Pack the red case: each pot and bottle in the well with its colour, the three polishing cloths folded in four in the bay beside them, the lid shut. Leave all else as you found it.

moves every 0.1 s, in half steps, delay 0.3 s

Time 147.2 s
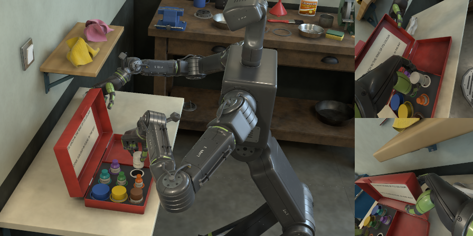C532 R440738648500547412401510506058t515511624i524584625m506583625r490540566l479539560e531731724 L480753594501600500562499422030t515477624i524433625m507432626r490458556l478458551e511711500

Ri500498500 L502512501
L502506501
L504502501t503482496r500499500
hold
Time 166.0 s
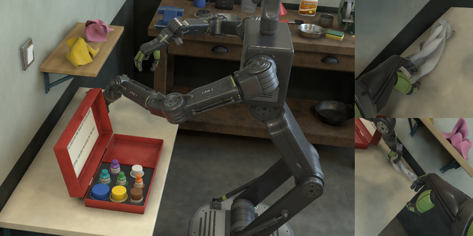C532 R478742739483598494408482466040t515519624i524575626m506574625r490540566l479539559e560715805 L432776684499600500597501477031t515475624i523429625m506429625r490460565l479460559e510722623

Lt501490498i499505499m500505499r500500497l500500497
Lt501491498r500500497l501500497
Lt501490497i499507499m500506498r500500497l501499498
Lt500495499i500504500r500500497l501499498
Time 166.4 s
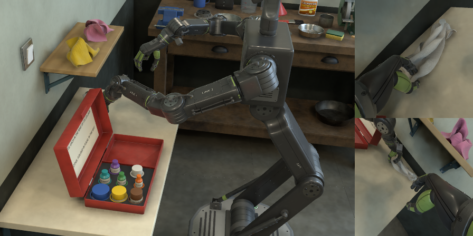C532 R478742739483598494408482466040t515519624i524575626m506574625r490540566l479539559e560715805 L432776684500600500597501477021t515468623i523432625m506432624r490460564l479461558e510722624

Lt500491497i500506499m500505499l500499498
Lt500495498r500500497l500500498
Lt500492497i500506499m500505499l500500498
Lt500494498i500505499r500499498l500499498
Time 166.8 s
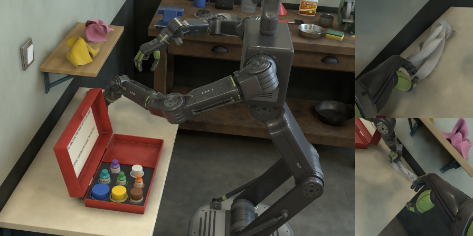C532 R478742739483598494408482466040t515519624i524575626m506574625r490540566l479539559e560715805 L432776684500600500597500477004t517458621i523439624m506439622r490460560l479460555e510722624

Lt501486494i499509498m499507498
Lt501486494l500499499
Lt502481491i498511496m499509497r499499499
hold
Lt502478489i498514495m500510496r500499499
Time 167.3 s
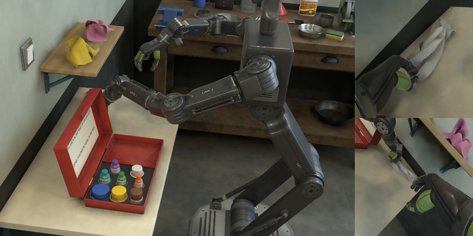C532 R478741739483598494408482466040t515519624i524575626m506574625r490540566l479539559e560715805 L432776684500600500597500477000t517456621i523441624m506443622r490459557l478459552e510722624

Lt502477488i498515494m500510495r500498499
Lt502476488
Li497516494m499511495
hold
Lt502475487
Li498517493m500511494
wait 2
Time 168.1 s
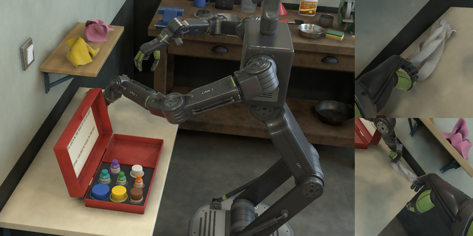C532 R478742739483598494408482466040t515519624i524575626m506574625r490540566l479539559e560715805 L432776684500600500597500477000t517455621i523441625m505446623r490457556l478458551e510722623

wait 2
L507498498
L509496498
L515490498
L521482499
L525476499t501475486
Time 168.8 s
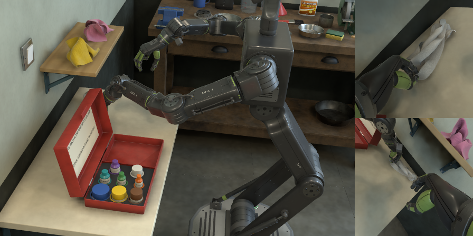C532 R478742739483598494408482466040t515519624i524575626m506574625r490540566l479539559e560715805 L432776684500600500597500477000t519455622i525442625m505448622r490457556l478458551e510722623

L528472497
L532466496
L536462495
L538454496
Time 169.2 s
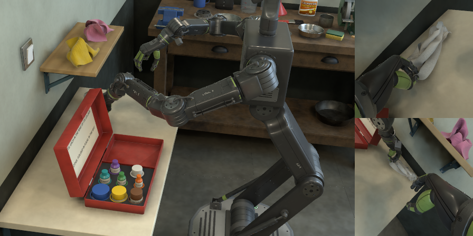C532 R478742739483598494408482466040t515519624i524575626m506574625r490540566l479539559e560715805 L437773684500600500597500477000t519455622i525442625m505448622r490457556l478458551e511722620

L541450494
L543446493e499482473
L543446493e499480475
L543446493e499482479
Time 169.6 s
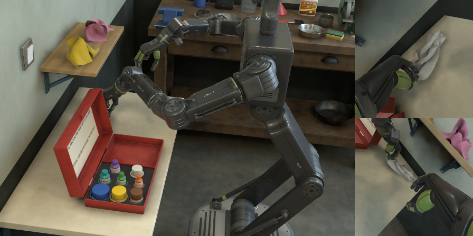C532 R478742739483598494408482466040t515519624i524575626m506574625r490540566l479539559e560715805 L444764684500600500597500477000t519455622i525442625m505448622r490457556l478458551e511721614

L543446493e498482483
L541444493
L539442494
L534436497500502500500
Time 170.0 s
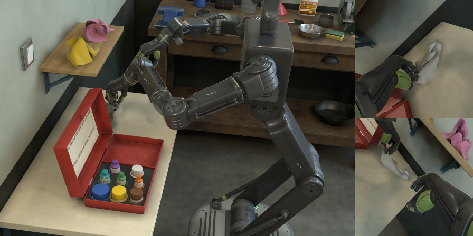C532 R478741739483598494408482466040t515519624i524575626m506574625r490540566l479539559e560714805 L452755682500600500597500477000t519455622i525442625m505448622r490457556l478458551e512718608

L530432498
L524428496501504498500
L519424497501504498500
L517422498500504500500
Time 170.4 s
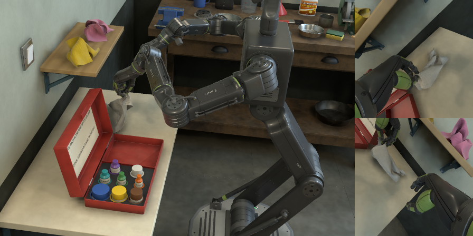C532 R478742739483598494408482466040t515519624i524575626m506574625r490540566l479539559e560714805 L460742682499600500597501476000t519455622i525442625m505448622r490457556l478458551e511713605

L517424498500504500500e489454503
L518424496500504500500e490456506
L518422496500504500500e492458508
L519422499500506500500
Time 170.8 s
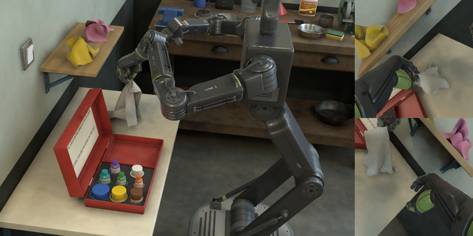C532 R478742739483598494408482466040t515519624i524575626m506574625r490540566l479539559e560714805 L465725681500600500596500473000t519455622i525442625m505448622r490457556l478458551e509707606

L517424498
L518424496500504500500
Re498500499 L518424496500504500500e497446505
L517432498501504498500e501442496
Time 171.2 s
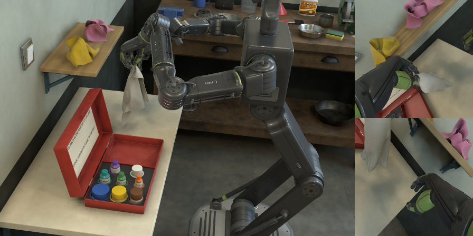C532 R478741739483598494408482466040t515519624i524575626m506574625r490540566l479539559e560714805 L468711681499600500595501470000t519455622i525442625m505448622r490457556l478458551e507697607

L513442497e502452499
L509458496500502500500e502468499
L509476498e502480499
L505484497e503484497
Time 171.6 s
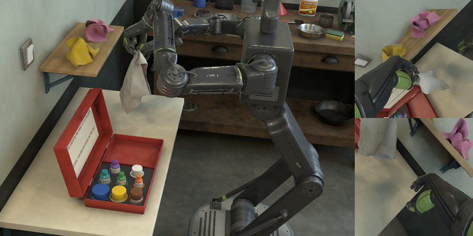C532 R478741739483598494408482466040t515519624i524575626m506574625r490540566l479539559e560714805 L471695681500600500595500467000t519455622i525442625m505448622r490457556l478458551e506686608

hold
hold
L502496499
hold
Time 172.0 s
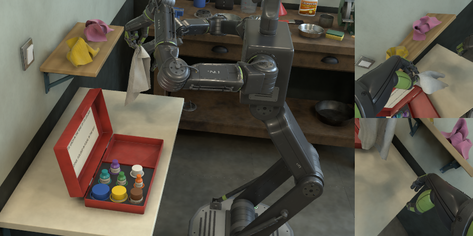C532 R478742739483598494408482466040t515519624i524575626m506574625r490540566l479539559e560714805 L472689681500600500594500467000t519455622i525442625m505448622r490457556l478458551e507680608

R502498499
hold
hold
hold
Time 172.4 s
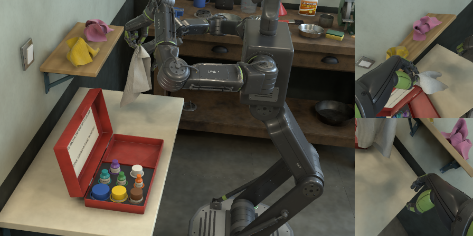C532 R478741739483598494408482466040t515519624i524575626m506574625r490540566l479539559e560714805 L472689681500600500594500467000t519455622i525442625m505448622r490457556l478458551e507680608

hold
hold
hold
hold
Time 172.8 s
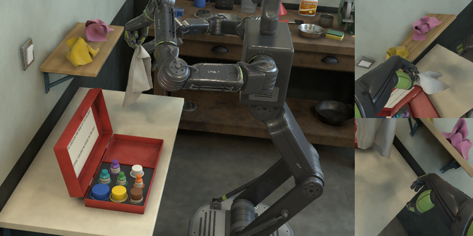C532 R478742739483598494408482466040t515519624i524575626m506574625r490540566l479539559e560714805 L472689681500600500594500467000t519455622i525442625m505448622r490457556l478458551e507680608

hold
hold
hold
hold
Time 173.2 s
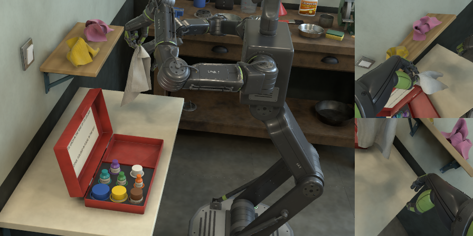C532 R478742739483598494408482466040t515519624i524575626m506574625r490540566l479539559e560714805 L472689681500600500594500467000t519455622i525442625m505448622r490457556l478458551e507680608

hold
hold
hold
hold
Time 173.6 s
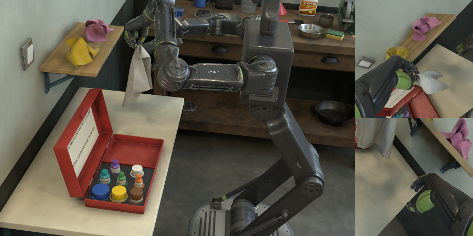C532 R478742739483598494408482466040t515519624i524575626m506574625r490540566l479539559e560714805 L472689681500600500594500467000t519455622i525442625m505448622r490457556l478458551e507680608

hold
hold
hold
hold
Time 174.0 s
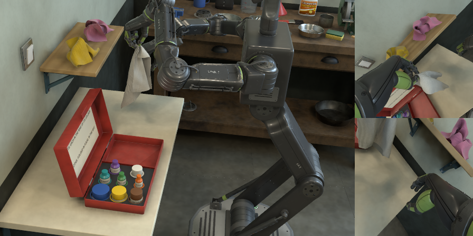C532 R478742739483598494408482466040t515519624i524575626m506574625r490540566l479539559e560714805 L472689681500600500594500467000t519455622i525442625m505448622r490457556l478458551e507680608

hold
hold
hold
R503496497498504499500
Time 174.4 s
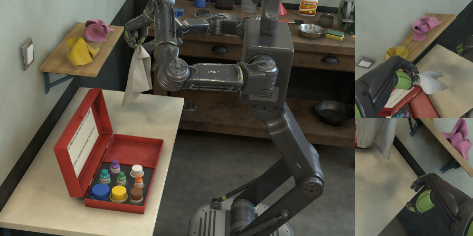C532 R478742739483598494408482466040t515519624i524575626m506574625r490540566l479539559e560714805 L472689681500600500594500467000t519455622i525442625m505448622r490457556l478458551e507680608

R503494495498508499500
R505492489496514499500
R504490485494520498500
R505488483492526498500
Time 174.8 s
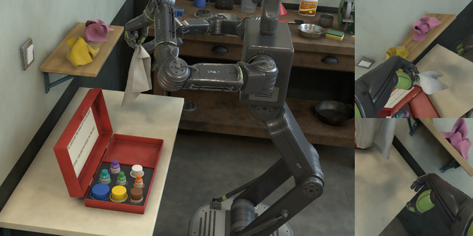C532 R478741739484598494407482467040t515519624i524575626m506574625r490540566l479539559e560714805 L472689681500600500594500467000t519455622i525442625m505448622r490457556l478458551e507680608

R505486483492530498500
R507484481492532498500
R507486481492532498500
R507486481492530498500
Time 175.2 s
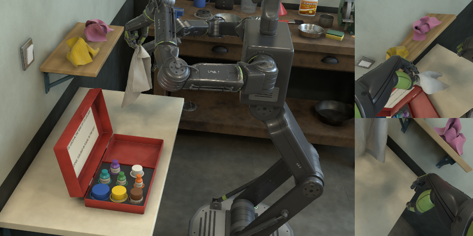C532 R479740737484598492403483481040t515519624i524575626m506574625r490540566l479539559e557716803 L472689681500600500594500467000t519455622i525442625m505448622r490457556l478458551e507680608

R507486481492530498500m500501500
R508486479493532496500
R508486479493532496500
R505486481492532498500
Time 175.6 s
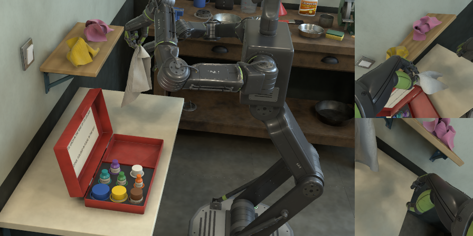C532 R480737733484598489402484508040t515519624i524575626m506574625r490540566l479539559e552718799 L472689681500600500594500467000t519455622i525442625m505448622r490457556l478458551e507680608

R507486481492532498500e466498472
R507486481490530497500e466484474
R507486481493530496500t500499500e465476478
R507488483493532496500e464474474
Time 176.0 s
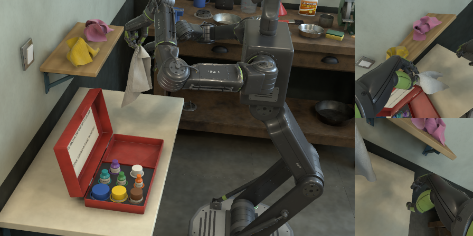C532 R481735729483598488405487529041t515519624i524575626m506575625r490540566l479539559e544720792 L472689681500600500594500467000t519455622i525442625m505448622r490457556l478458551e507680608

R507486481492532498500e466474474
R507486481490532497500e468474473
R507486481490530497500e469466475
R508486479492530500500e470448481
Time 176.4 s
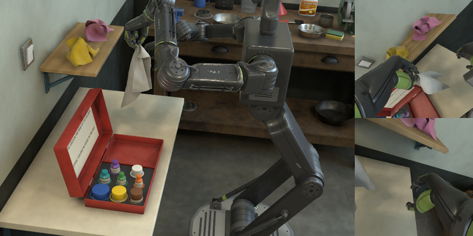C532 R482732725482597486416493554042t515519624i524575626m506575625r490540566l479539559e537715787 L472689681500600500594500467000t519455622i525442625m505448622r490457556l478458551e507680608

R511488476491530502500e471428486
R516488473490528506500e475432485
R519490468489526511500e477438477
R523492463488524515500e477440469
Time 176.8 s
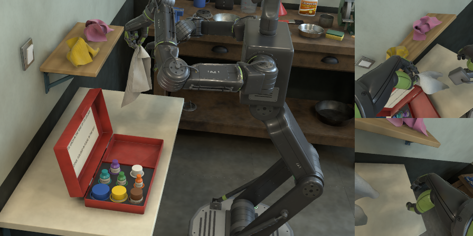C532 R483730721479596484431497572042t515518624i524575626m506575625r490540566l479539559e530707782 L472689681500600500594500467000t519455622i525442625m505448622r490457556l478458551e507680608

R523492463489524518500e476442467
R525492461488524520500e478440459
R526494459488524520500e478440451
R525496461488524520500e480448445
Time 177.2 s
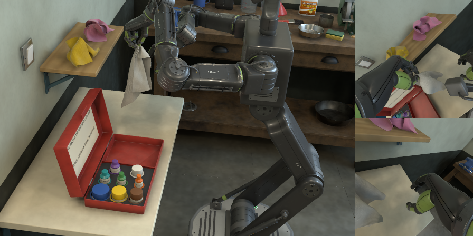C532 R486728715469593481444498583042t515518624i524575626m506575625r490540566l479539559e525693777 L472689681500600500594500467000t519455622i525442625m505448622r490457556l478458551e507680608

R523494463488522522500e483452440
R520496464487516524500e487462441
R516500465489512524500e489470441
R513500466488510528500e491472442
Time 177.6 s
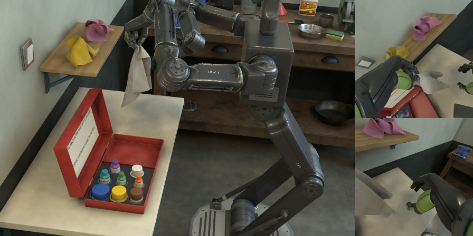C532 R491727706451585481462498592042t515518624i524575626m506575625r490540566l479539559e520681766 L472689681500600500594500467000t519455622i525442625m505448622r490457556l478458551e507680608

R511502468488508530500e493476440
R510504472491504527500e497478443
R507504475494504523500e497482449
R505502483495502517500e498490460
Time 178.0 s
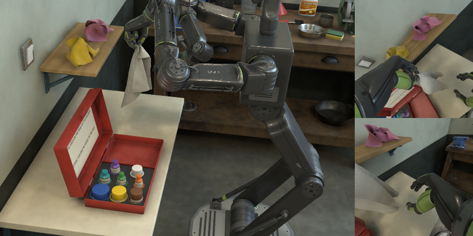C532 R493727699433572480471499596042t515518624i524575626m506575625r490540566l479539559e518674753 L472689681500600500594500467000t519455622i525442625m505448622r490457556l478458551e507680608

R505500489495502509500e500490475
R505498497497500503500
R504498501499500502500
hold
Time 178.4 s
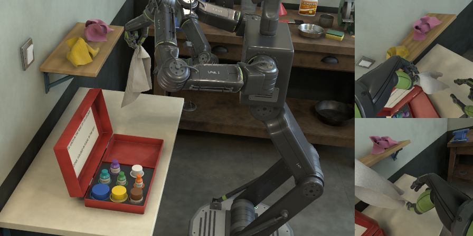C532 R493727694423560479473499596042t515518624i524575626m506575625r490540566l479539559e517670742 L472689680500600500594500467000t519455622i525442625m505448622r490457556l478458551e507680608

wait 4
R503500503
hold
hold
hold
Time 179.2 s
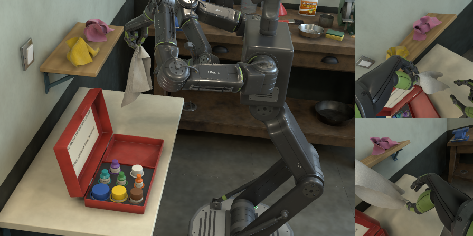C532 R493727693422559479473500596042t515518624i524575626m506575625r490540566l479539559e517669740 L472689680500600500594500467000t519455622i525442625m505448622r490457556l478458551e507680608

R500500500e501494498
R496502499e503486495
R492504498e505484491
R488508497e502490492
R482512497e500498494
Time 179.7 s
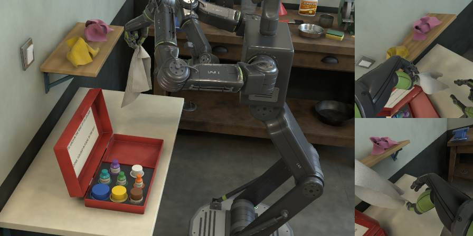C532 R493728693422559479473500596042t515518624i524575626m506575625r490540566l479539559e517669740 L472689680500600500594500467000t519455622i525442625m505448622r490457556l478458551e507680608

R478516496e499506498
R479516494e495520503
R481514495e493526504
R482512497
